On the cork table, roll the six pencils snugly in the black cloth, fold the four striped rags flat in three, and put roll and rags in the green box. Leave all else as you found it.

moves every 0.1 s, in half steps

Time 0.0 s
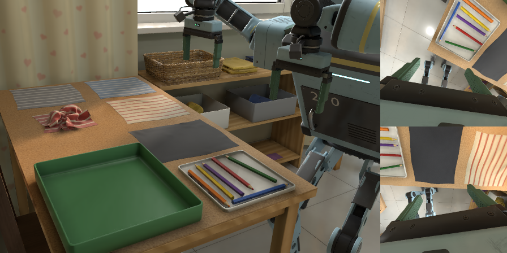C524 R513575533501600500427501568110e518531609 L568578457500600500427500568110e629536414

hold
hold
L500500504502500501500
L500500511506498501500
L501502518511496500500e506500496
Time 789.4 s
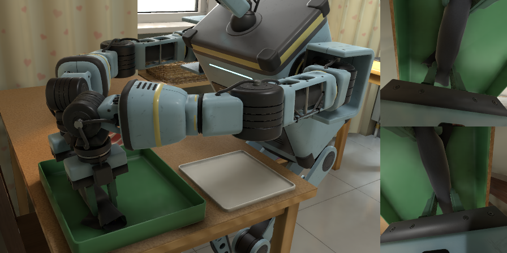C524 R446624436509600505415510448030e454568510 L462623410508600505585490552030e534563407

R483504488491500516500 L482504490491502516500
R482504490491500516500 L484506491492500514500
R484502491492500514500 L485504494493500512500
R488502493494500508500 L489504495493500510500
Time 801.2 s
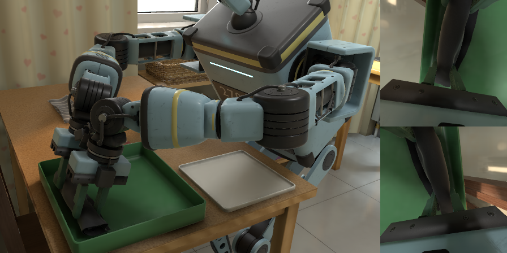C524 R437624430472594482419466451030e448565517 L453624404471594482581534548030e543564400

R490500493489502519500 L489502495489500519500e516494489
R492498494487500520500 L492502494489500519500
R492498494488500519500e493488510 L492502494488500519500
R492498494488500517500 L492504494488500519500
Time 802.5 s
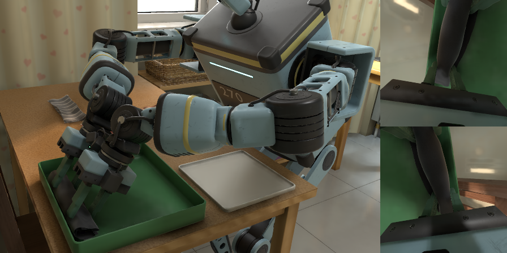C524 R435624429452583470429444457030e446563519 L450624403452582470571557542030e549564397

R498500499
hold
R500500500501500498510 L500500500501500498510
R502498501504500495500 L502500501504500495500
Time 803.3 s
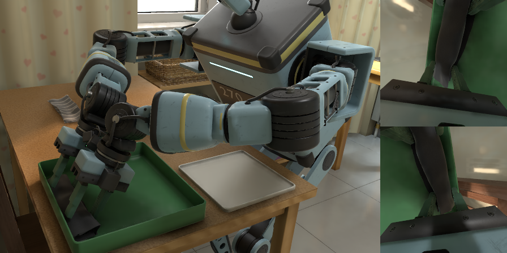C524 R435624429458587474426450455040e446564519 L451624403458587474574550544040e547563398

R502500501505500493500 L502498501505500493500
R504500502505500493500 L504500502506500492500
R503500503504500491500 L503500503504500491500
R503500503504500491500 L503500503503500493500
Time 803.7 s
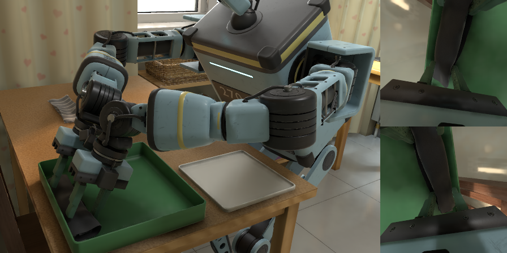C524 R435624429463590477423457453040e447564518 L451623403463590477577544546040e546563399

R503500503505500493503 L502500501505500493503
R504500502505500493500 L504500502505500493500
R504500502503500493500 L504500502503500493500
R504502502502500495500 L502500501503500493500
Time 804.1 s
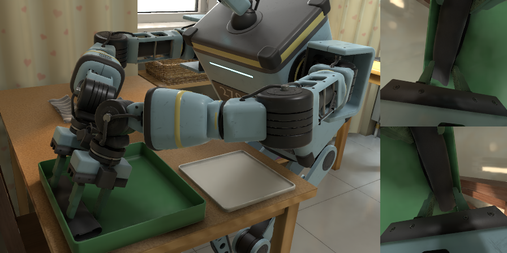C524 R436624430468593480421462452043e447564517 L452623404467592480579539547043e544563400

R502502501504500495503 L501500503504500495503
R502500501 L502500501
L503500499501500498500
hold
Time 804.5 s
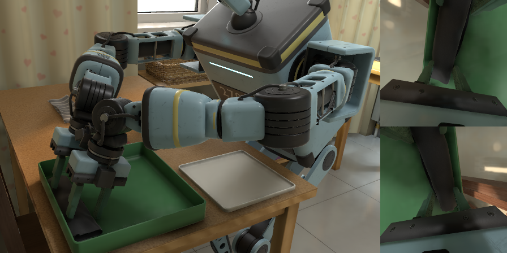C524 R437624430470594482420465451046e448564517 L452623404470593482580536548046e544563400

hold
hold
R502500501502500496506 L502500501502500496506
R504500502504500491510 L503498503503500493510
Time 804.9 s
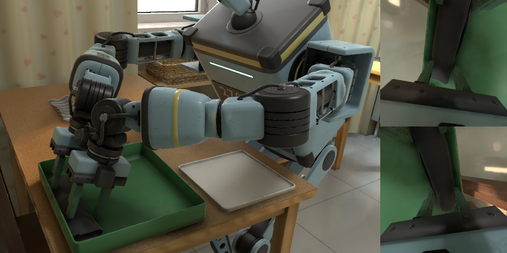C524 R436624430470594482420465451046e448564517 L452623404470594482580535548047e543563400

R504498502504500491500 L503498503506500492500
R504498502505500493500 L504498502506500492500
R504496502505500493500 L504498502503500493500
R504496502502500495503 L503494503502500495503
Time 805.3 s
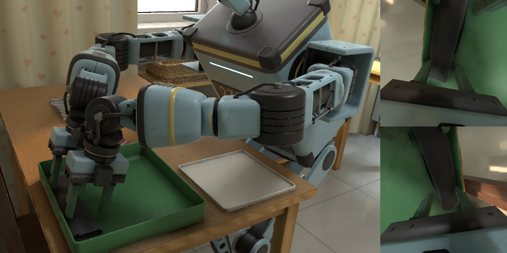C524 R437623430477596485418473450056e449565515 L453623404477596485583528549056e541563402

R503492503502500495500 L504490502502500496500
R504486502 L502486501503500497500
R503480499501500498500 L502482501
R502476501503500497500 L502478501502500496500
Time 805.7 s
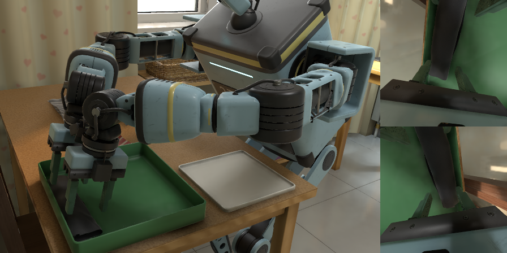C524 R438621430479597487417475450059e449564515 L454620405479597487583525550059e541562402

R501474503 L502474501e498478504
R502472501502500496500 L504472502502500496500e501478503
R504470502502500496500 L504470502502500496500
R505470502502500496500 L505472504502500496500
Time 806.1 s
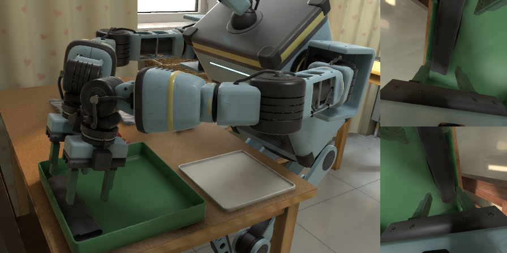C524 R438614431482598488416478450059e449561515 L454614405481598488584522550059e541558403

R507470505502500496500 L505470504502498496500
R507470505502500496497e501476503 L507468505504500495497
R508466506504498495496e504476500 L508466506504500495500
R510464507504500495500 L511464505502500495500
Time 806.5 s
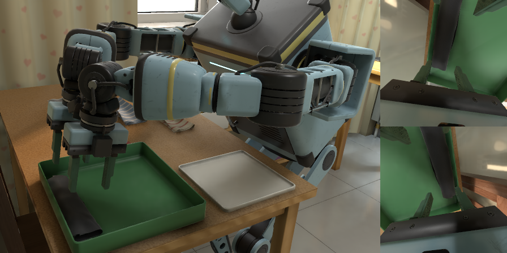C524 R440609432484598490416481449055e450556515 L455608406484598490584519550056e541555403

R510464507502500495500 L513464506502500495500
R510466507502500495500 L510466507502500495500
R507480505 L507478505
R504492502
